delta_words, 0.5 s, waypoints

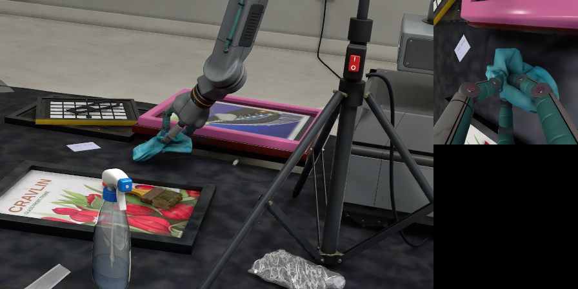R -77 551 1682, -50 77 40, 60 64 -48, 2, tips 0 -8 148, 8 6 149, -8 6 149. Camera 626, 3 32 95, 100 -8 0

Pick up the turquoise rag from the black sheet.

R up 93 open 37t500529480i465480470m535479469
